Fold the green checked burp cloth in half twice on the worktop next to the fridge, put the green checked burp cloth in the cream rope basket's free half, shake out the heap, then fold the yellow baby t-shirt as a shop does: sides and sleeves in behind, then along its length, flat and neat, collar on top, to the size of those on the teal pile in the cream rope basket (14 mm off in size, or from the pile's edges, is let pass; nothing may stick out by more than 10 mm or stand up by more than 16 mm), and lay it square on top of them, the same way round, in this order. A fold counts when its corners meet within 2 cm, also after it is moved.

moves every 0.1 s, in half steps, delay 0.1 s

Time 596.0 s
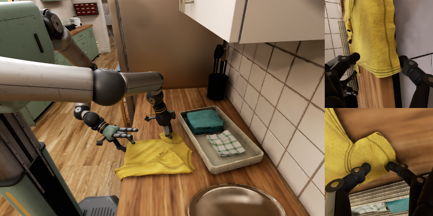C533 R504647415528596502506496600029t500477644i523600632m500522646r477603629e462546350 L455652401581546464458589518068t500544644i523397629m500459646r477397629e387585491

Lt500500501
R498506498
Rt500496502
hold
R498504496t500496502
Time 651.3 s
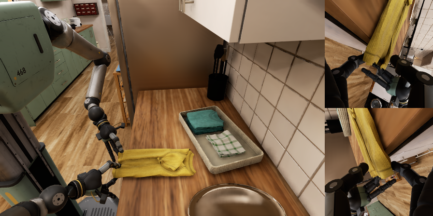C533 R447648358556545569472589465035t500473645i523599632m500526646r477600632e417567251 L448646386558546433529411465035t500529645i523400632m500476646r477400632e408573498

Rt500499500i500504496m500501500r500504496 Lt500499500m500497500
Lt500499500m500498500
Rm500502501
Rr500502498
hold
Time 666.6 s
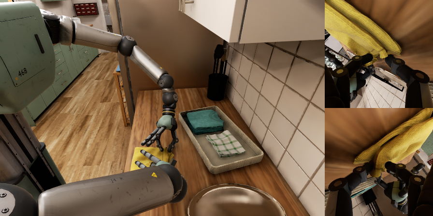C533 R495641355486567573414456524021t500480645i523598633m500518646r477601631e451547267 L500640385490567427585544528021t500520645i523399630m500482646r477402633e452551475

R512498497 L509498505r500496496
R512498497 L509498507
R511498495i500504496 L507498507
R507498493 L505498510
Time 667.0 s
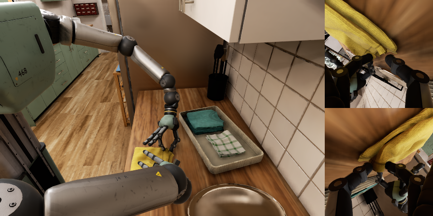C533 R498641354486567573414456524021t500480645i523598633m500518646r477601631e452547268 L502640386490567427585544528021t500520645i523399630m500482646r477403634e453550474

R503496494i500506494 L503496510
R501496490 L501496510r500496496
R501496488 L499496510
R499496488i500504496 L497496512
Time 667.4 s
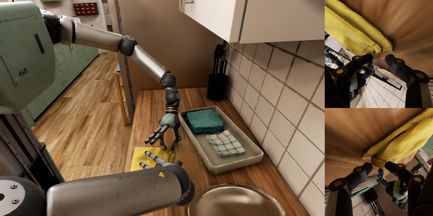C533 R499641353486567573414456524021t500480645i523599633m500518646r477601631e453546268 L504639388490567427585544528021t500520645i523399630m500482646r477403634e453550474

R498496486 L496494515
R498494484 L496494519r500496497
R498492482 L498494518
R498492480 L498494520
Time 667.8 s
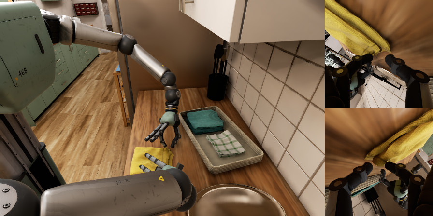C533 R500640349486567573414456524021t500480645i523599633m500518646r477601631e452546267 L503639391490567427585544528021t500520645i523399630m500482646r477403634e452549476

R498492478i500504496 L496492523r500496496
R498492478 L496492523
R498492480 L496492523r500496497
R498494486 L498494516
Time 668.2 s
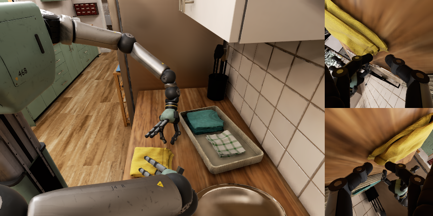C533 R500639345486567573414456524021t500480645i523598633m500518646r477601631e451544265 L503637395490567426585544528021t500520645i523399630m500482646r477401632e451548479

Ri500504496
Lr500499499
hold
hold
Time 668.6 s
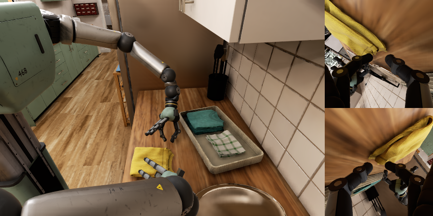C533 R500638343486567573414456524021t500480645i523598633m500518646r477601631e450543264 L503637397490567427585544528021t500520645i523399630m500482646r477397629e451547480

R496498500502498498500i500504496 L496496500500502498500
R496496500501496494500 L496494500501504494500
R496492498499492490500 L496492502501508492500
R496488498499490488500 L496490502501510488500
R494486499500486484500i500504496 L496488502502514484500
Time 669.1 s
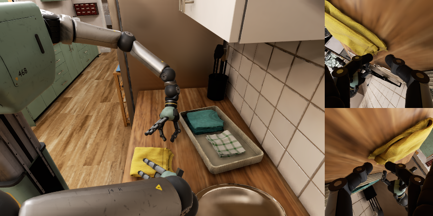C533 R500638343487567573411459521021t500480645i523598633m500518646r477601631e450543263 L503636397490568427588541525021t500520645i523399630m500482646r477398629e451546480

R492486499500482480500 L494486505502518482500
R492484499498480478500 L494482505502520480500
R494482497498480478500 L494484505502522478500e510474499
R492482497500478478500 L496482502501522476500
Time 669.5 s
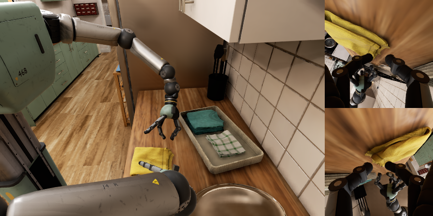C533 R499635342487570570404472510021t500480645i523597634m500518646r477601631e450539262 L503633398490570430595528514021t500520645i523399630m500482646r477398629e451542482

R492482497499478476500i500504496 L494482503501522476500
R492482499499480476500 L494482503502520478500
R494482499499480476500 L494482503502522478500
R494482497500478478500 L494484505502522478500
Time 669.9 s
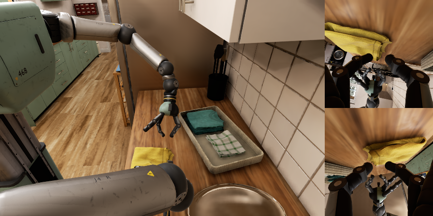C533 R498631342489572568401489494021t500480645i523597634m500518646r477601631e449535259 L502630399491573432599511499021t500520645i523399630m500482646r477398629e451537483

R492482497500478478500i500504497e506476499 L496482504502520478500
R492484499498480478500 L494482503502520480500
R494484499498482480500 L494484503502518480500
R494488497500486484500i500504496 L494488503502516482500
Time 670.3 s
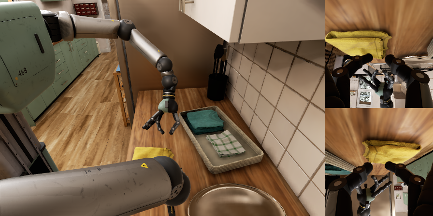C533 R497628341490575566403506479021t500480645i523598633m500518646r477601631e449530258 L502627399493575434598494483021t500520645i523399630m500482646r477398629e451533485

R494490499500488486500 L496490502500512486500
R496492500499492490500i500504497 L498492500501508492500
R498494500499494494500 L498494500502506496500
R496496500
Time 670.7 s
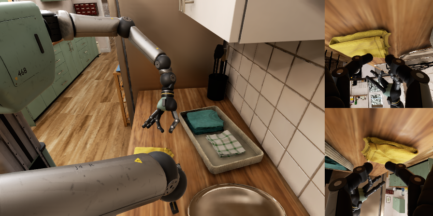C533 R496626340492576564406516470021t500480645i523599632m500518646r477601631e448528257 L501625400495577436595484474021t500520645i523399630m500482646r477398629e451530486

Ri500501499
hold
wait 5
Lt500502501i500500499m500498501r500501501
Lt500516505i500506505m500484504r500508506
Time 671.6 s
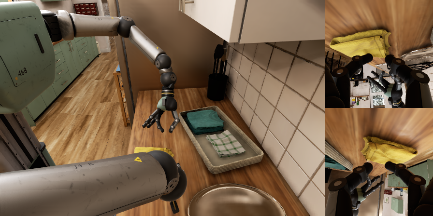C533 R496626340492576564407517468021t500480645i523602629m500518646r477601631e448528257 L501624400494577436595484472021t500520645i523399630m500482646r477398629e451530486

Lt500536505i500515510m500464504r500518512
Lt500545501i500521512m500457501r500523514
Lt500541497i500518510m500459497r500521512
Lt500527495m500474495
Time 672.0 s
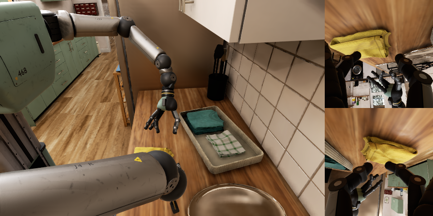C533 R496626340492576564407517468021t500480645i523602629m500518646r477601631e448528257 L501624400494577436595484472062t500539650i523410639m500459651r477409637e451530486

Lt500516495i500506501
Lt500508497i500503501r500503501
Lt500505498
Rt500498501i500499501m500502501r500502498
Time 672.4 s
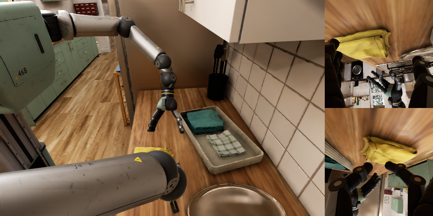C533 R496626340492576564407517468021t500480645i523602629m500518646r477601631e448528257 L501624400494577436595484472126t500573646i523426647m500427647r477426647e451530486

Rt500484505i500492506m500516504r500495504
Rt500467505i500482512m500536504r500489508
Rt500452500i500477514m500543501r500482512
Rt500455495i500479511m500541496r500480510
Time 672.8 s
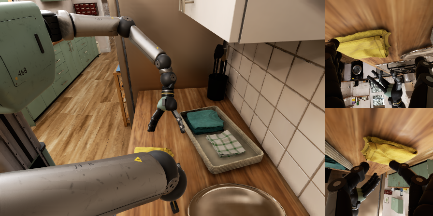C533 R496626340492576564407517468047t500468649i523595635m500533650r477594636e448528257 L501624400494577436595484472126t500576645i523426647m500426646r477426647e451530486

Rt500470495i500487507
Rt500484496
Rt500493498
hold
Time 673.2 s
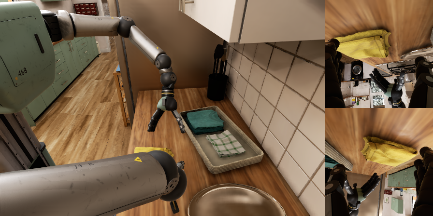C533 R496626340492576564407517468127t500426646i523576646m500572647r477574647e448528257 L501624400494577436595484472126t500576645i523426647m500426646r477426647e451530486

Rt500503499i500496500m500497500r500497500 L496498502500500498500t500496500i500504500m500504500r500503500
R496498500500498498500t500507500i500492500m500493500r500493500 L496498502500502498500t500492500i500507500m500508500r500507500
R496498500500496496500t500510500i500490500m500490500r500490500 L496498500500504496500t500490500i500510500m500510500r500510500
R496498500499494494500t500510500i500490500m500489500r500489500 L496498498499506494500t500489500i500510499m500510500r500511500
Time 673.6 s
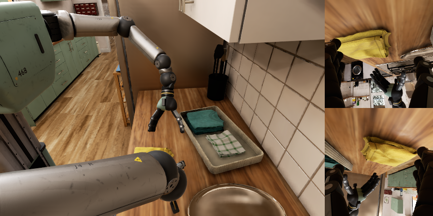C533 R496626340492576564407517468125t500428646i523570647m500570647r477571647e448528257 L501624400495577436594483472124t500572645i523430647m500430647r477430647e451530486

R496498502499492492500t500509500i500490500m500489500r500489500 L494498501501510494500t500491500i500510500m500510500r500511500
R496498502499490490500t500507499i500489500m500489500r500489500 L492498501501512492500t500492500i500510500m500511500r500511500
R496498502497488490500t500506499i500489500m500489500r500489500 L492498499501514490500t500494500i500511500m500512500r500511500
R496498502497488490500t500506499i500489500m500489500r500489500 L490500499501514490500t500494500i500511500m500512500r500511500
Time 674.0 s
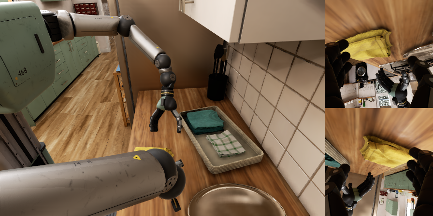C533 R495626341492577563410522462101t500439646i523558647m500556647r477557647e448527257 L501624400494577437591479465101t500561645i523442647m500443647r477443647e451529486

R496498502499486488500t500507500i500489500m500489500r500489500 L492498499503514488500t500493500i500511500m500512500r500511500
R496498502499486488500t500508500i500489500m500489500r500488500 L494498499503514488500t500492500i500511500m500512500r500511500
R496498502499486488500t500509500i500489500m500489500r500488500 L494498499501516488500t500491500i500511500m500512500r500511500
R496498504499488488500t500510500i500488500m500488500r500488500 L492500499501516490500t500491500i500511500m500512500r500512500
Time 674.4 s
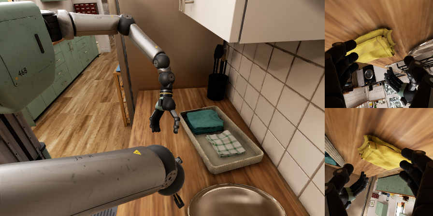C533 R495626341492579561416528453081t500445645i523545647m500543647r477544647e449526257 L499624399494579439585471455080t500554645i523455647m500457647r477456647e452527485

R496498504497488488500t500510500i500488500m500488500r500488500 L492500499503514490500t500490500i500512500m500512500r500512500
R496498504497486490500t500510500i500488500m500488500r500488500 L492498497503514488500t500490500i500512500m500512500r500512500
R494498505499486490500t500510500i500488500m500488500r500488500 L494498497501514488500t500490500i500512500m500512500r500512500
R494500505499486488500t500510500i500488500m500488500r500488500 L494498499501514490500t500490500i500512500m500512500r500512500
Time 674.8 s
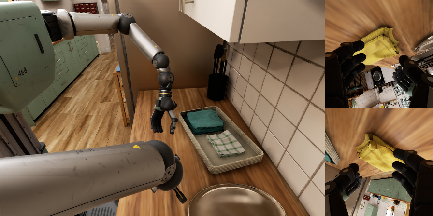C533 R495626342493580559424534444057t500455645i523531647m500530647r477530647e450525258 L498624399494580441577465446056t500544646i523468647m500471647r477470647e453526485

R497500506499486488500t500511500i500488500m500494500r500489500 L494498497501516490500t500489500i500512500m500505500r500511500
R497500506499486488500t500512500i500494500m500494500r500495500 L494498497501516488500t500489500i500506500m500505500r500506500
R497500506499488488500t500512500i500495500m500495500r500496500 L494500497503514488500t500488500i500505500m500504500r500504500
R495498507497488488500t500513500 L494498497503514490500t500487500
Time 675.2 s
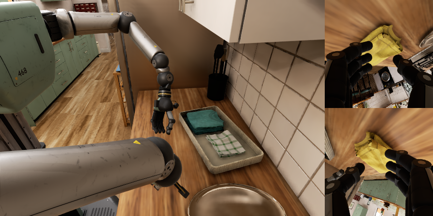C533 R495626343493581558434539436036t500467645i523518647m500520647r477518647e450524259 L497624398494581442567460437035t500533646i523481647m500480647r477482647e453524484

R495498509497486488500m500499500r500499500 L494498497501516490500t500487500
R497498508499486488500t500504499i500497499m500497499r500497499 L496500496501516488500t500496498i500503499m500503499r500503499
R497500506499488488500t500502500i500500499m500500499r500499500 L495500494501514488500t500498500i500501500m500501500r500501500e511488487
R497500506499488488500t500504500 L495498494503514490500t500497500
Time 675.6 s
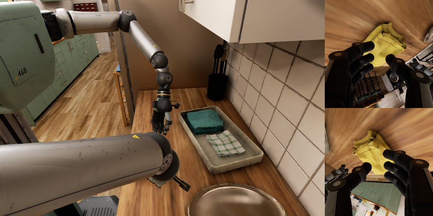C533 R494626344495583556444544430021t500478645i523516647m500516647r477516647e451523260 L497625397494582444555456430019t500521645i523484647m500484647r477484647e454523483

R495500507499486490500t500503499i500499500m500499500r500499500 L494498497503514490500t500497500m500499500
R495500509499486490500t500506498i500497499m500497499r500498499 L494500497501516488500
R497498508497486488500t500502500i500500501m500500501r500501500 L495500494501516488500
R497498508497486488500r500501500 L497498494501514490500
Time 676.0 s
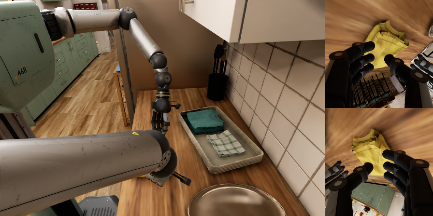C533 R494627346496584554455547424016t500481644i523515646m500515646r477515646e452522261 L496625396495584445543452423017t500519645i523484647m500484646r477484647e455520481

R497500508499488488500i500502501m500502501 L497498494501514490500t500499500
R497500508499488488500i500501500m500501500 L498500496503514488500
R497500508499486488500 L495500494503514488500
R497500508499486490500 L495498494501514490500e506504495
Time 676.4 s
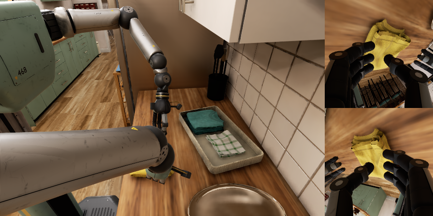C533 R494627347498585552467549419016t500482645i523516647m500516647r477516646e453521262 L496625395496585447531451419016t500518645i523484647m500484646r477484647e456519479

R497502510497488490500e514496515 L497500494501514490500
R497502512497490492500e514494517 L499502492501512492500e507512491
R497504512497492494500 L499504490501510494500e509514489
R497508512497492494500 L497508488503510494500
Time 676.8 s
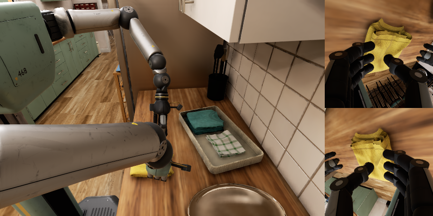C533 R494627350499586551478550416017t500482645i523516647m500516647r477516646e455520264 L496625393497586448519450416016t500518645i523484647m500484646r477484647e457520478

R498510514497490492500 L497510486503510494500
R498512516499490492500 L498512484501510494500
R498514518499492494500 L498516482501510494500
R496516519497492494500 L498516482501510494500
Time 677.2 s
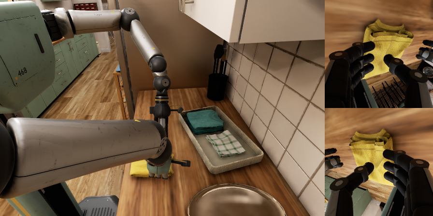C533 R494630353500587550487549414017t500482645i523516647m500516647r477516646e457521267 L496628390497587450510451414016t500518645i523484647m500484646r477484647e459521475

R496516519497492494500 L498514482501508494500
R498514518497492494500 L498514482503508494500
R498512514497492494500 L496514484503508494500
R497510512 L497510488502506496500
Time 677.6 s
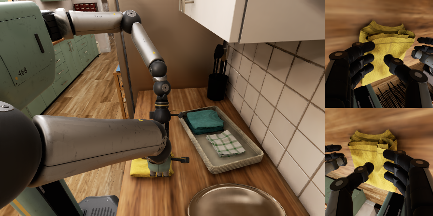C533 R494634357500588548494548412017t500482645i523516647m500516647r477516646e460523272 L496632386498588452502452412016t500518645i523484647m500484646r477484647e461523470

R497508510500496496500 L497508492500504498500
R497504506 L497504494500502498500
R496502504 L498502496500502498500
hold
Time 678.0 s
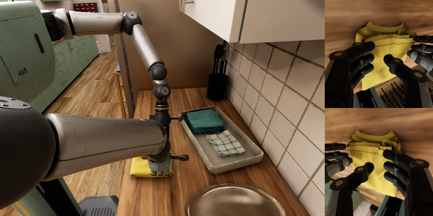C533 R494636359501588547498547412017t500482645i523516647m500516647r477516646e461524274 L496634384498588452498452412016t500518645i523484647m500484646r477484647e462524468

hold
hold
R498500500 L498500502
R498506500 L498504500
R498510500 L498510500
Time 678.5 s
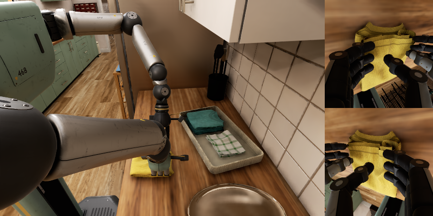C533 R494636359501588547498547412017t500482645i523516647m500516647r477516646e461524274 L496634384498588452497452412016t500518645i523484647m500484646r477484647e462524468

R498510500 L498510500
R498508500 L498510500
R498510500 L496510500
R498510500 L496510500
